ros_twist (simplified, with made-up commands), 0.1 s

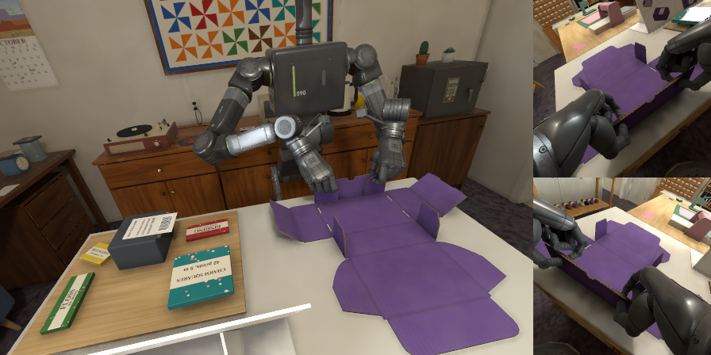R 435 -71 45, -10 30 -95, 98 17 -5, 1, tips 18 35 105, 19 57 107, 7 46 62, -10 43 56, -22 42 50. L 435 69 47, -12 -29 -95, -97 22 5, 3, tips 17 -34 106, 18 -59 107, 6 -45 63, -10 -43 56, -22 -42 51. Base. Camera 1023 -313 458, -87 9 -49, 16 98 -10

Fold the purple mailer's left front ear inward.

right_twist: {linear: {x: 0.000, y: 0.000, z: 0.000}, angular: {x: 0.00, y: 0.00, z: 0.00}}
right_gripper: {position: 0.000}
right_thumb: {thumb_x: 0.000, thumb_y: 0.000, thumb_z: 0.000}
right_index: {index_x: 0.000, index_y: 0.000, index_z: 0.000}
right_middle: {middle_x: 0.000, middle_y: 0.000, middle_z: 0.000}
right_ring: {ring_x: 0.000, ring_y: 0.000, ring_z: 0.000}
right_little: {little_x: 0.000, little_y: 0.000, little_z: 0.000}
left_twist: {linear: {x: 0.000, y: 0.000, z: 0.000}, angular: {x: 0.00, y: 0.00, z: 0.00}}
left_gripper: {position: 0.004}
left_thumb: {thumb_x: 0.000, thumb_y: 0.000, thumb_z: 0.000}
left_index: {index_x: 0.000, index_y: 0.000, index_z: 0.000}
left_middle: {middle_x: 0.000, middle_y: 0.000, middle_z: 0.000}
left_ring: {ring_x: 0.000, ring_y: 0.000, ring_z: 0.000}
left_little: {little_x: 0.000, little_y: 0.000, little_z: 0.000}
cmd_vel: {linear: {x: 0.000, y: 0.000}, angular: {z: 0.00}}
